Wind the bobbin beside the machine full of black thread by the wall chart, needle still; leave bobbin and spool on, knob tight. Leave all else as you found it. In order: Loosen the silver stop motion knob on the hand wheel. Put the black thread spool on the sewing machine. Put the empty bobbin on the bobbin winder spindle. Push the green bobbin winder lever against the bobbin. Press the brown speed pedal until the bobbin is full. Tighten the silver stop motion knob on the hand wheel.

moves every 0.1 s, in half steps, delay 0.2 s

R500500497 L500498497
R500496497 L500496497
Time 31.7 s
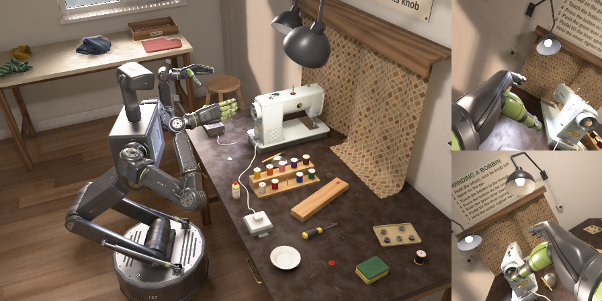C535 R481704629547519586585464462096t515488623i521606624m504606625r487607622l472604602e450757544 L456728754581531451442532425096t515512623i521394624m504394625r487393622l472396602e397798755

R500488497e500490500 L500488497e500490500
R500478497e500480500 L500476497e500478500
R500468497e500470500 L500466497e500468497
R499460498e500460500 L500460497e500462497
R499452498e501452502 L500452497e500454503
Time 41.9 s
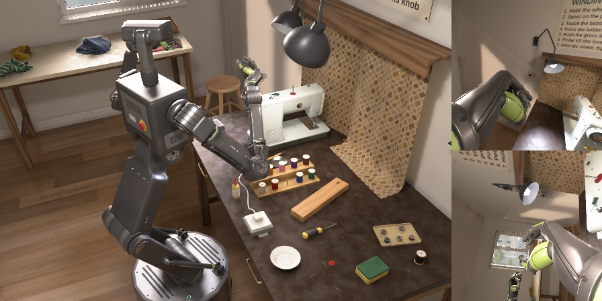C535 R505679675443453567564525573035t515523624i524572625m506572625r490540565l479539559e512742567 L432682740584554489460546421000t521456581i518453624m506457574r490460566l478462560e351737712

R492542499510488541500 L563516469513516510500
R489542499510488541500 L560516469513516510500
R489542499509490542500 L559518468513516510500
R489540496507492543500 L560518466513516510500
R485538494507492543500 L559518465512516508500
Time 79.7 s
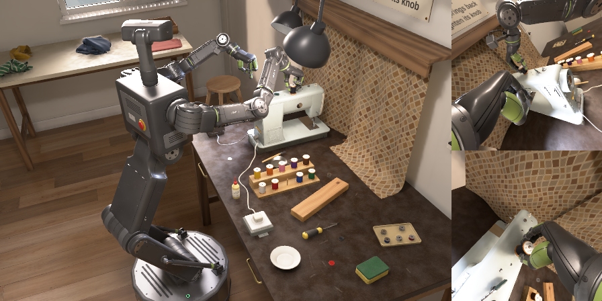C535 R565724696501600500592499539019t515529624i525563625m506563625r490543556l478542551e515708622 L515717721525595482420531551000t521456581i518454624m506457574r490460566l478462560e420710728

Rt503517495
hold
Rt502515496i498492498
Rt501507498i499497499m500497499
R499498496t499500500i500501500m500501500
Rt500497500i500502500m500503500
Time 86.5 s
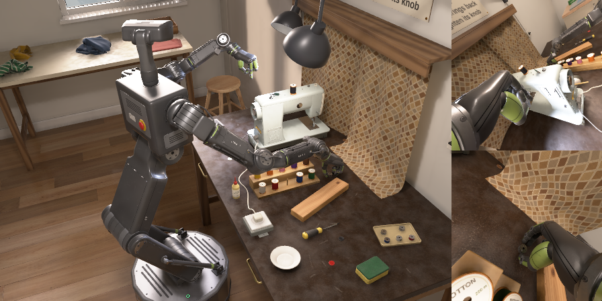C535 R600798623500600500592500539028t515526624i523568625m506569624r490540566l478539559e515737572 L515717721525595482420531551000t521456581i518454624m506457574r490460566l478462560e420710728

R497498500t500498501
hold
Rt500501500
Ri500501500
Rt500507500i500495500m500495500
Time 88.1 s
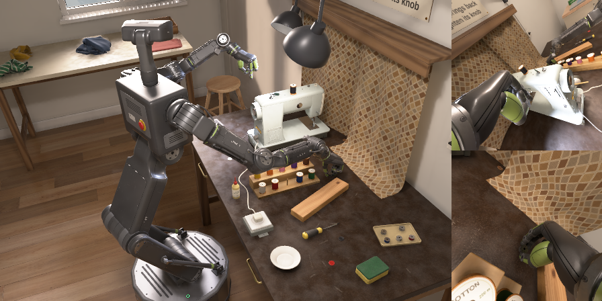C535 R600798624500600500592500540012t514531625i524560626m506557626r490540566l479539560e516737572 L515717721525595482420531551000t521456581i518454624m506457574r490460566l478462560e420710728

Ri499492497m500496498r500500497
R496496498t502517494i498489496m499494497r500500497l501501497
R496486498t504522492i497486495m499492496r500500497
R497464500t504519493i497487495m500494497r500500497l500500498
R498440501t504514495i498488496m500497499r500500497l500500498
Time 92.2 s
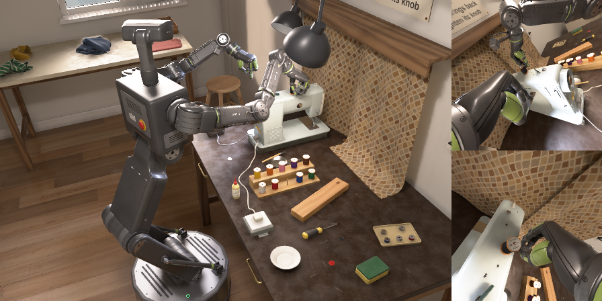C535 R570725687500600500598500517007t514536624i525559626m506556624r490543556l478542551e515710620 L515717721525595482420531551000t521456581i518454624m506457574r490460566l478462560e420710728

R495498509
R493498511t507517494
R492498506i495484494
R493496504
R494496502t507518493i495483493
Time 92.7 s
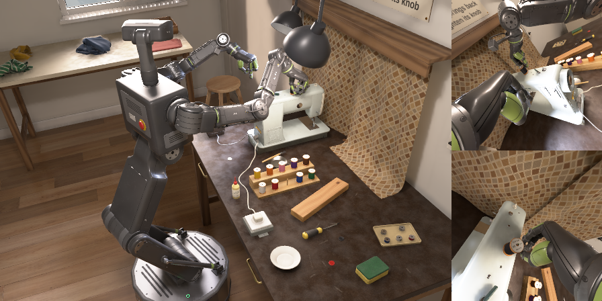C535 R569725689500600500598500517006t513536624i526559625m506555624r490543556l478542551e514709622 L515717721525595482420531551000t521456581i518454624m506457574r490460566l478462560e420710728

R497498500
Rt505519493
Ri497483493
hold
hold
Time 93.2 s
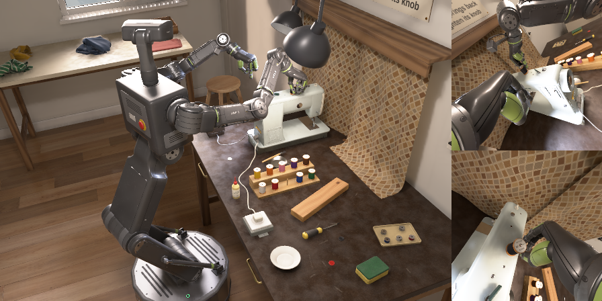C535 R568725690500600500598500517006t515536624i524560626m506555624r490543556l478542551e514709622 L515717721525595482420531551000t521456581i518454624m506457574r490460566l478462560e420710728

R497498500
R496498501i496482493
hold
hold
hold
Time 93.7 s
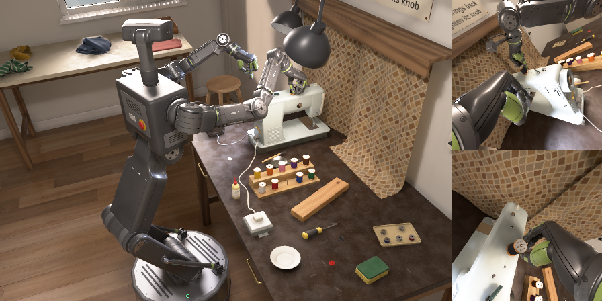C535 R568725690500600500598500517006t514536624i524560626m506555624r490543556l478542551e514708623 L515717721525595482420531551000t521456581i518454624m506457574r490460566l478462560e419710728

R496498498
R497498500
R497498500
hold
hold
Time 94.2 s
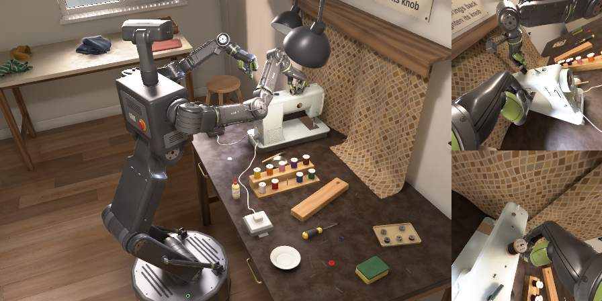C535 R568725691500600500598500517006t514536624i524560626m506555624r490543556l478542551e513708623 L515717721525595482420531551000t521456581i518454624m506457574r490460566l478462560e419710728

hold
hold
hold
hold
R496496488
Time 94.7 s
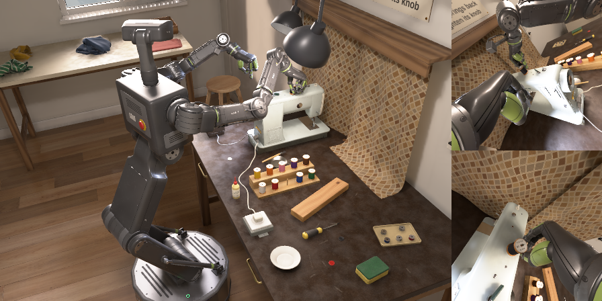C535 R568725691500600500598500517006t514536624i524560626m506555624r490543556l478542551e513708623 L515717721525595482420531551000t521456581i518454624m506457574r490460566l478462560e420710728

R489494478500502500500
R474490475500512500500
R457486479500524500500
R443484487500530500500
R440484492500532500500e485498520
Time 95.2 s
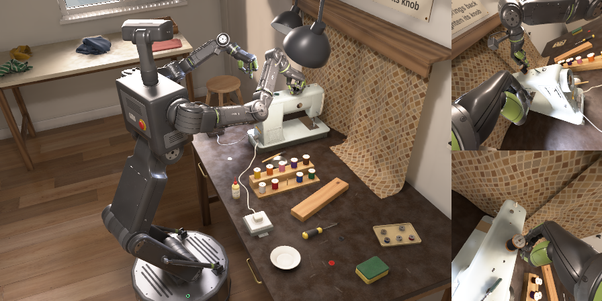C535 R565724688500600500599500514006t514536624i524560626m506555624r490543556l478542551e514711621 L515717721525595482420531551000t521456581i518454624m506457574r490460566l478462560e419710728

R451486496500526500500e498486510
R467490498500516500500e512474498
R475486507502508499500e530446480
R477490503502506499500e547412466
R481500487500512503500e539420468
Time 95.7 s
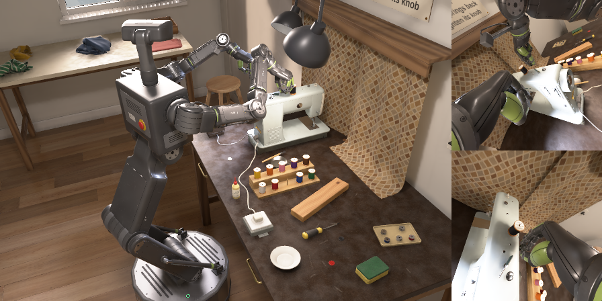C535 R552721687501600500599499490006t514536624i524560626m506555624r490543556l478542551e513710623 L515717721525595482420531551000t521456581i518454624m506457574r490460566l478462560e420710728

R483502483498516504500e514454489
R471496493500514503500e501468504
R447496502501518502500e499442508
R438498499500522500500e495426509 Le504498499
R451496496500518500500e492442512
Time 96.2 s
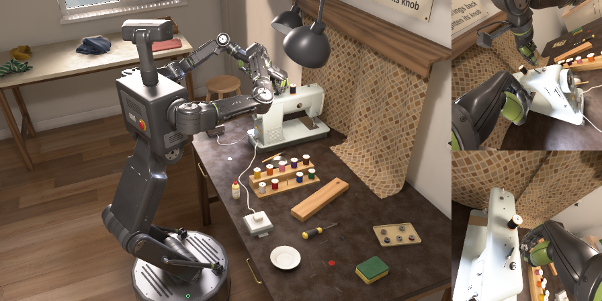C535 R546721686500600500598500479006t514536624i524560626m506555624r490543556l478542551e520694618 L515717721525595482420531551000t521456581i518454624m506457574r490460566l478462560e420710728

R468496495500512503500t506519493i496481492m500500501e490468513
R486498496e495488504
hold
hold
R500498497500500500500
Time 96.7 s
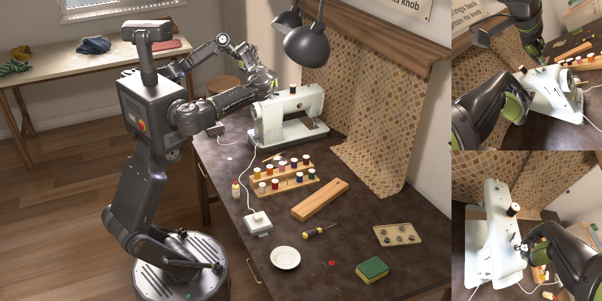C535 R535721686500600500594500466006t514536624i523560626m506555624r490543556l478542551e519682619 L515717721525595482420531551000t521456581i518454624m506457574r490460566l478462560e419710728

hold
Ri498482493
hold
hold
Ri496481492m501499499
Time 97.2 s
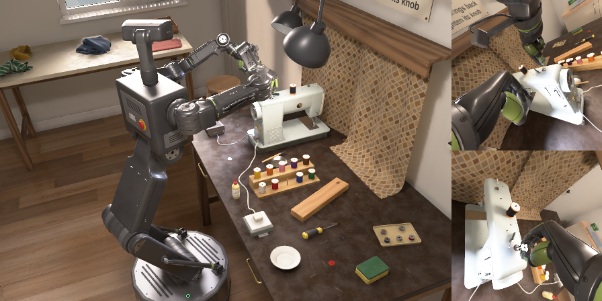C535 R535721686500600500594500466006t515536624i523560626m506555625r490543556l478542551e519682619 L515717721525595482420531551000t521456581i518454624m506457574r490460566l478462560e419709728

hold
R500500497
hold
hold
R499498496
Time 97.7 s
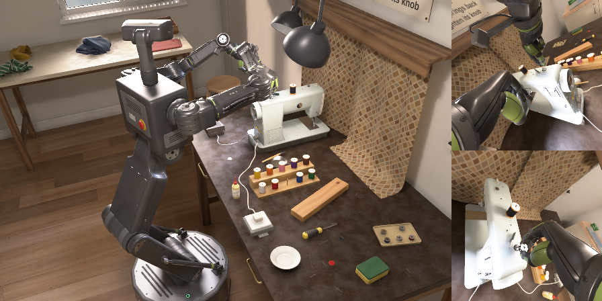C535 R535721686500600500594500466006t514536624i525560626m506555624r490543556l478542551e519682619 L515717721525595482420531551000t521456581i518454624m506457574r490460566l478462560e419709728

R502500496
R506502498
R509504498e498492501
R507506499e499488498
R504504499e497488503
R502506499e497492503
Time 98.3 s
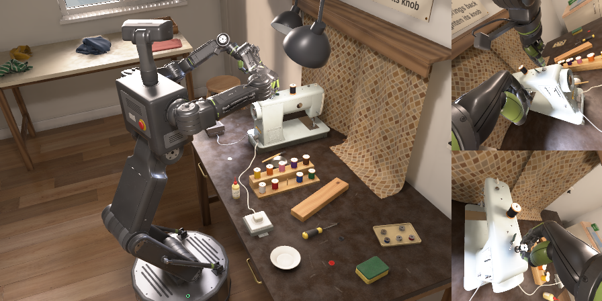C535 R537722686500600500594500466006t514536624i525560626m507555624r490543556l478542551e519681619 L515717721525595482420531551000t521456581i518454624m506457574r490460566l478462560e419710728

R500510497e498500504
R499508496e500500500
R499510496e500500500
R500508497e498498501
R500510497e497494503
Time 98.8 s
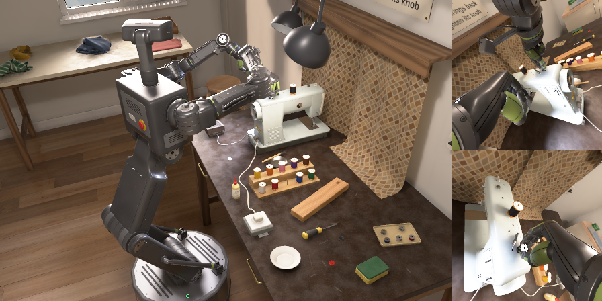C535 R537725686500600500594500466006t514536624i525559626m507555624r490543556l478542551e519680619 L515717721525595482420531551000t521456581i518454624m506457574r490460566l478462560e419710728

R499510496e498498501
R500508497e498498501
R500510497e498500501
R500510497e497498505
Rt507519493m500501501e498502501
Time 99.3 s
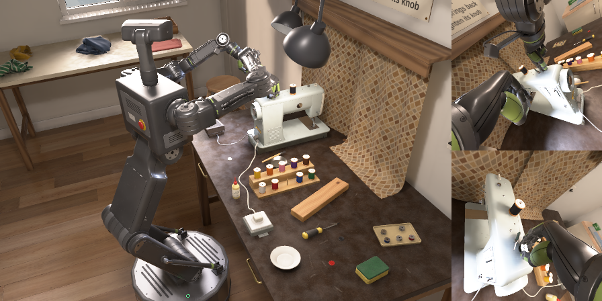C535 R537727687500600500594500466006t514536624i525559626m507555624r490543556l478542551e519678619 L515716721525595482420531551000t521456581i518454624m506457574r490460566l478462560e419709728

hold
hold
R499506496t506517494i496484494
R499504496t503508498i498493498
R499502496t500499500i500501500
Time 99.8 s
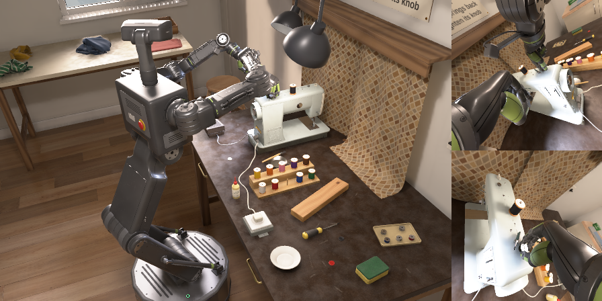C535 R537727687500600500594500466006t514536624i525559626m506555624r490543556l478542551e519677619 L515717721525595482420531551000t521456581i518454624m506457574r490460566l478462560e420709728

R497500497t500497500i500502500m500503500
Rt500496500i500504500m500505500
R497498497t501490500i500509499m500513500r500499502l500499501
R497488497i499509499m500512501r500500504l501498505
R499474496t501495500m500507501r500499504l500499503
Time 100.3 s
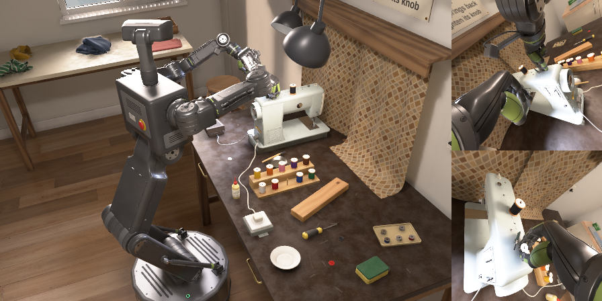C535 R537728686500600500594500466014t514532624i525563626m506559624r490543556l478542551e519677619 L515717721525595482420531551000t521456581i518454624m506457574r490460566l478462560e420709728

R500458490i499501500r500497504l501498503e498474494
R501452479503502500500i500498500r500498504l501498503e500456484
R501464448507508499500r500499505e514444450
R503482415511512501500e530456419
R503494399515516503500l500500501e537480403
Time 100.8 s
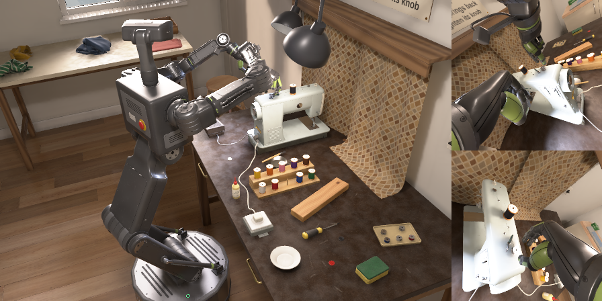C535 R537719684500600502593501464029t515525624i524569625m506568625r490540563l479538557e519671617 L515717721525595482420531551000t521456581i518454624m506457574r490460566l478462560e419710728

R499498400518518503500r500500501l500500501
R491500419523522502500
R485500440523524502500l500501501 L500498497
R479502458523524502500 L505498491
R478504469523524502500 L515500477
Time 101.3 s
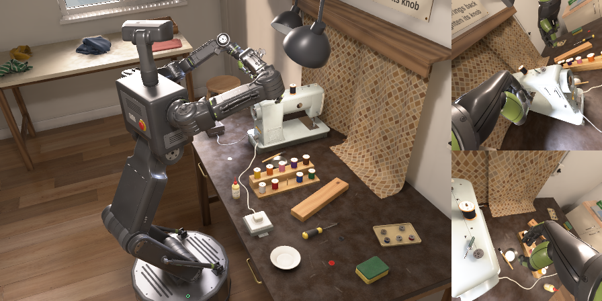C535 R536718660500598519586510450029t515525624i524569625m506568625r490540566l479538559e527666592 L516717721525595482420531551000t521456581i518454624m506457574r490460566l478462560e420710728

R477504475523524502500 L533504458500500497500
R477504478524524504500 L549508440500498497500
R475504482525524503500 L562510424500498497500
R473506489524524501500 L566510420499498496500
R474506493523522502500e512566498 L563510425
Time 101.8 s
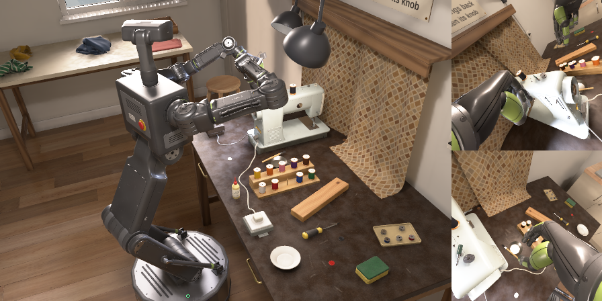C535 R530719654505591540572524435029t515525624i524569625m506568625r490540566l479539559e530669580 L525718710527595482420532550000t521456581i518454624m506457574r490460566l478462560e425710724

R479502496517516502500e514612511 L558508435500500497500
R491502495510510502500e507596512 L542506453
Re503544503 L518502478
hold
hold
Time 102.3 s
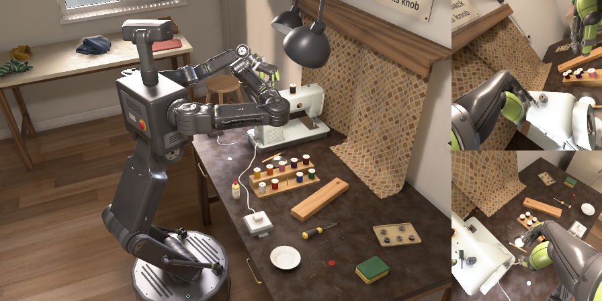C535 R527721652511584553561536429029t515525624i524569625m506568625r490540566l479539559e532687580 L540721694528594482420533550000t521456581i518454624m506457574r490460566l478462560e438710714

hold
hold
hold
R498498501
hold
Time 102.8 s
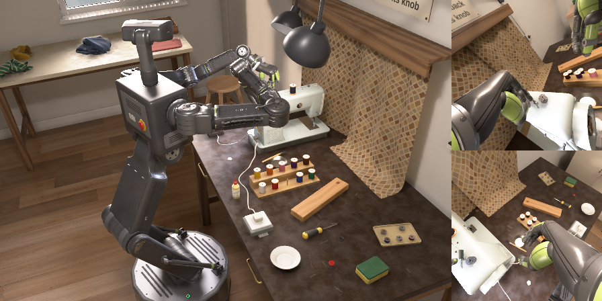C535 R526720653511584553561536430029t515525624i524569625m506568625r490540566l479539559e532688580 L540721694529594482420534550000t521456581i518454624m506457574r490460566l478462560e438710714

R496498501
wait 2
L504498492
L513502484
L521512478
L522522477
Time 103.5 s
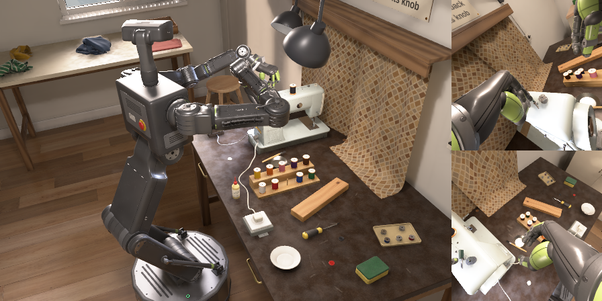C535 R526720653511584552561536429029t515525624i524569625m506568625r490540566l479539559e532688580 L541721693529594482420534550000t521456581i518454624m506457574r490460566l478462560e439710713

L514526489
L504524505
L500512518
L499502521
L498498523
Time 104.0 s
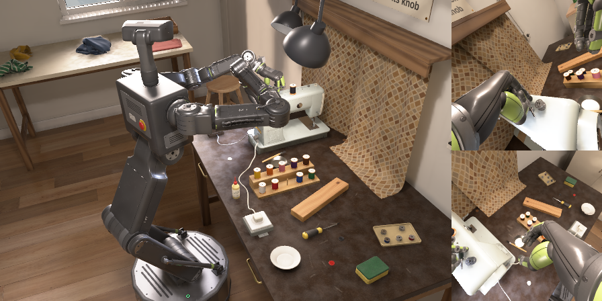C535 R526721653511584553561536430029t515525624i524569625m506568625r490540566l479539559e532688580 L546727690529594482420534550000t521456581i518454624m506457574r490460566l478462560e442711709

L497498525
L495498519i499499500
hold
L496496501
Li499498501
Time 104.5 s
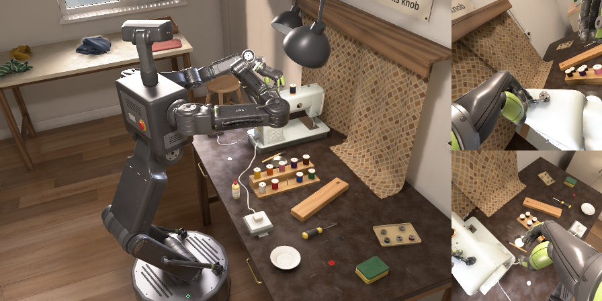C535 R526721653511584553561536430029t515525624i524569625m506568625r490540566l479539559e532688580 L546728694529594482420534550000t521456581i518453624m506457574r490460566l478462560e442710709

L496494501
R496498501495496497500 L496486501
R494498502489490496500e499484508 L493474501i500501500
R494496502486488496500 L484458508
R494496499485488494500e499476508 L468450521500498497500
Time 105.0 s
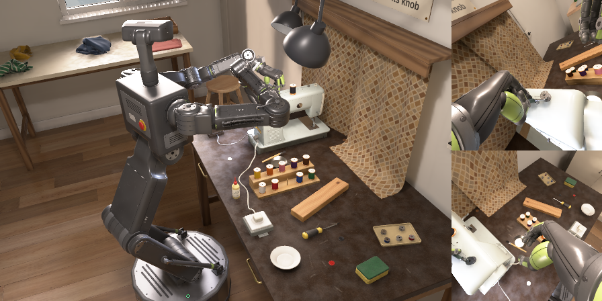C535 R526721653511585551562534430029t515525624i524569625m506568625r490540566l479539559e532688580 L546727695529594482420534550000t521456581i517451625m506457574r490460566l478462560e442709709

R493498501484486493500e497470513 L447468543
R491496502481482492500e495468517 L430492562
R491496505477478491500e495466519 L421506567500498500500
R491500505474476490500e493468523 L417520563498492501500
R491496502473476489500e489452524 L416526553498486501500
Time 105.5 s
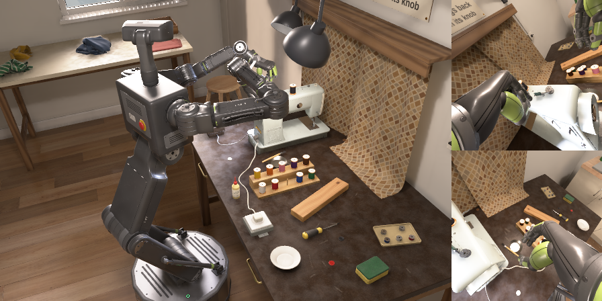C535 R525720653510591539573520435029t515525624i524569625m506568625r490540566l479539559e531680584 L536718704530594483420535549000t521456581i517453624m506457574r490460566l478462560e434709718

R490498500473476489500e486444524 L415534544500480500500e405538539
R492498499474476490500e484444521 L413540535500474500500
R492498499474476490500e479444525 L413546530500468500500
R493498501474476490500e475440526 L418548523500466500500
R491498502474476490500e472442528 L421550518498466501500
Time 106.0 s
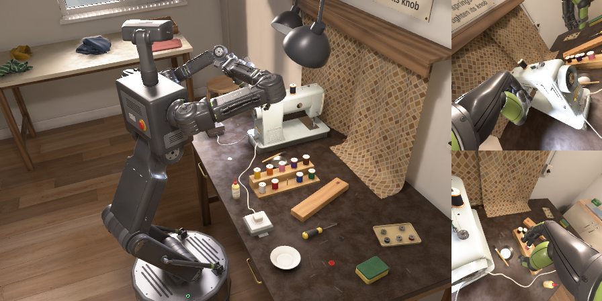C535 R523721653512598518588498452029t515525624i524569625m506568625r490540566l479539559e528667590 L513727718533594487413535536000t521456581i517453624m506457574r490460566l478462560e409720729

R493498501474476490500e468446531 L426550514498466501500
R492500499474476490500e464448532 L428548513500464500500
R492500499474476490500e460448533 L426550511501464502500
R492500499474476490500e464464535 L426550511500466500500
R492500499474476490500 L426548511500464500500
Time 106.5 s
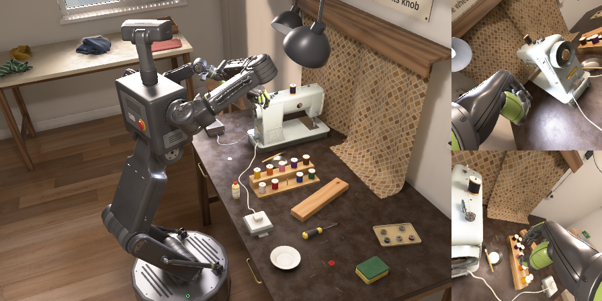C535 R522721653520598497595480476029t515525624i524569625m506568625r490540566l479539559e520651598 L492741724535594498407535505000t521456581i517453624m506457574r490460566l478462560e380728729

R492500499474476490500 L429550511500464500500
R493502498474476490500 L429556511501464502500
R493502498474476490500 L432562512500466503500e438526455
R490500498474476490500 L444574510500472500500e450532451
R492500499474476490500 L457586507500478500500
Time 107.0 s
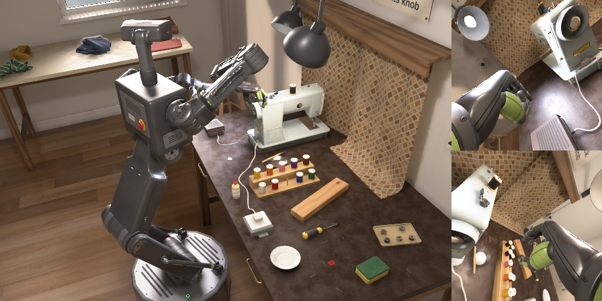C535 R520722652532592478595469505029t515525624i524569625m506568625r490540566l479539559e513646605 L471756728534594510410535474000t521456581i517453624m506457574r490460566l478462560e358732722

R492502499474476490500 L476590502501488502500
R492502499476476489500 L492584499501496502500
R492502496474476490500e490502519 L500566497
R492502496474476490500 L500548497
R492502496477478491500 L500534497
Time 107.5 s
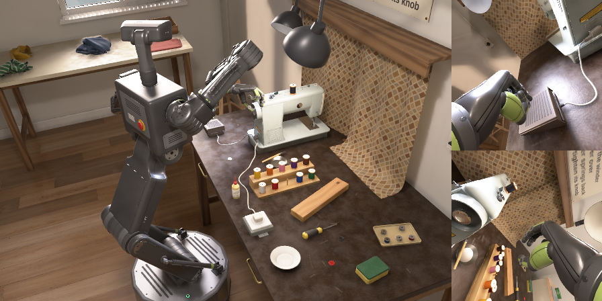C535 R518722652547581465587465535029t515525624i524569625m506568625r490540566l479539559e509645611 L462779730532594515416535459000t521456581i517453624m506457574r490460566l478462560e350741710

R492502496480480491500 L500528497
R495500497482484494500 L500526497
R495500497486486496500 L497532497i500498501
R496502498488488494500 L497536500
R497502500488490494500 L497536500i499497501
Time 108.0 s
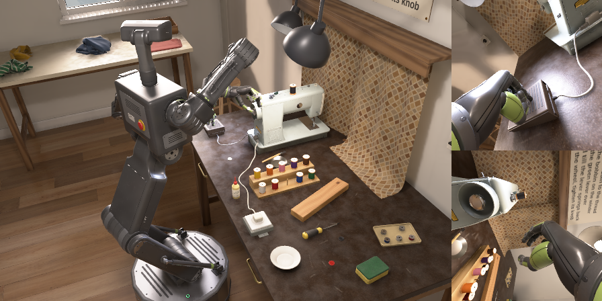C535 R517722652560569459575469558029t515525624i524569625m506568625r490540566l479539559e506644615 L462788730532593515416536459000t521456581i517454624m506457574r490460566l478462560e350745706

R500500500493494498500 Li499497501
hold
Li499496501
hold
L497522503
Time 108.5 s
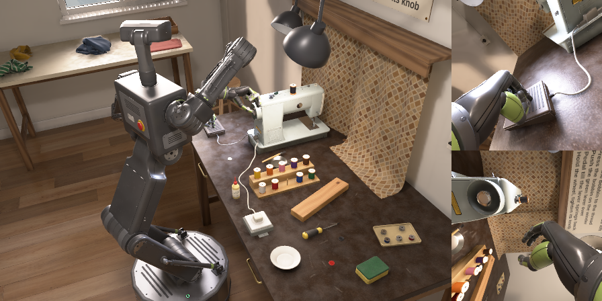C535 R516722651566563459569471566029t515525624i524569625m506568625r490540566l479539559e504644617 L462791730533593515416537460000t521456581i517453624m506457574r490460566l478462560e351746704

hold
R503500500 Li499496501
R504502502
R504502502
hold
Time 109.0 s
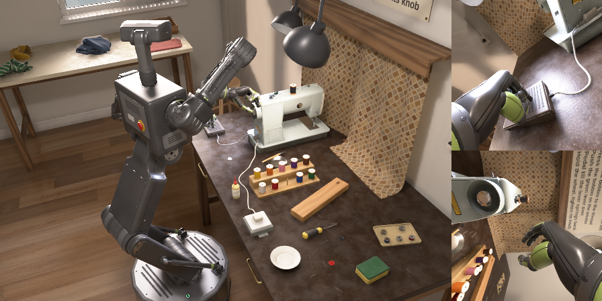C535 R516722651566564459569471566029t515525624i524569625m506568625r490540566l479539559e504644617 L462791730533593515416537460000t521456581i518454624m506457574r490460566l478462560e351746704

hold
hold
hold
hold
hold
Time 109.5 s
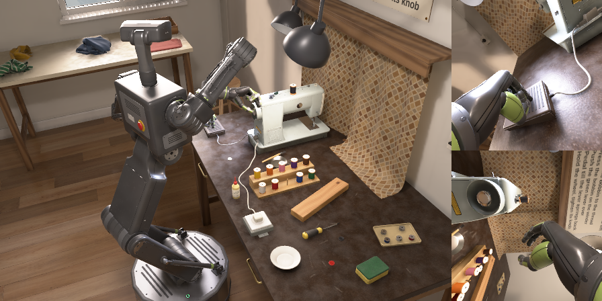C535 R516723652566564459569471566029t515525624i524569625m506568625r490540566l479539559e505644617 L462791730533593515416537460000t521456581i518454624m506457574r490460566l478462560e351746704

Li499495501
hold
hold
hold
Li499495501
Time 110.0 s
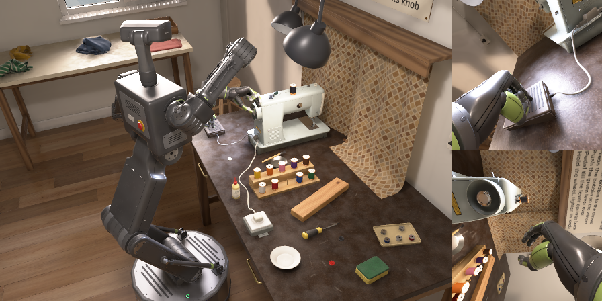C535 R516722652566564459569471566029t515525624i524569625m506568625r490540566l479539559e505644617 L462791730533593515416537460000t521456581i518454624m506457574r490460566l478462560e351746704

Li499494501
hold
hold
hold
Li499494501
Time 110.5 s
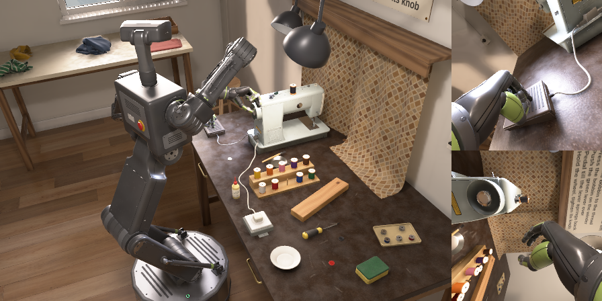C535 R516722652566564459569471566029t515525624i524569625m506568625r490540566l479539559e505644617 L462791730533593515416537460000t521456581i518454624m506457574r490460566l478462560e351746704

Li499493501
hold
Li499492502
hold
Li498491502
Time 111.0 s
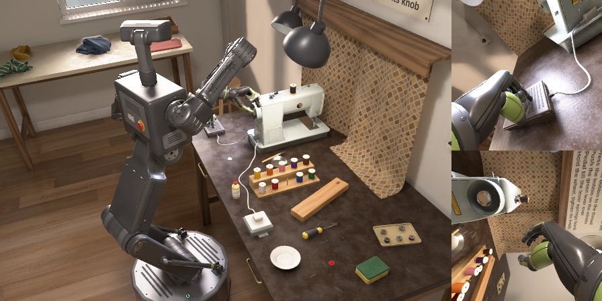C535 R516722652566564459569471566029t515525624i524569625m506568625r490540566l479539559e505644617 L462791730533593515416537460000t521456581i517454624m506457574r490460566l478462560e351746704

Li498491502
Li498490502
Li498489502
Li498489502
L500522503i498488502
